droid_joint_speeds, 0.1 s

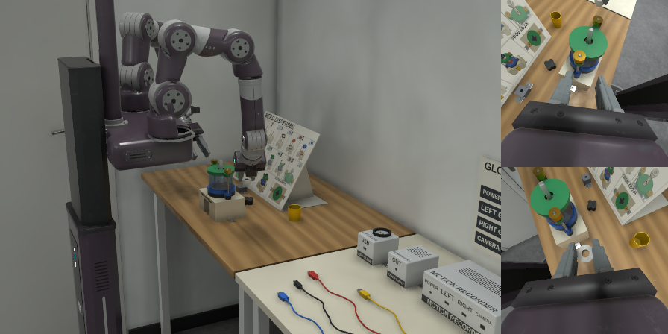R joints 8 10 77 89 93 43 6, 340 -75 177, 18 66 -73, 96 -27 0, 30. L joints 44 12 79 85 58 53 5, 284 196 185, 20 -74 -64, -97 -26 0, 44. Torso joints 853. Base. Camera -436 -1794 803, 40 87 -30, 91 -42 0

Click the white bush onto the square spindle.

[-0.81, -0.56, -0.12, 0.42, 0.48, -0.15, 0.31, 1.00, 0.00, 0.00, 0.00, 0.00, 0.00, 0.00, 0.00, 0.53, 0.000, 0.000, 0.000, 0.00]
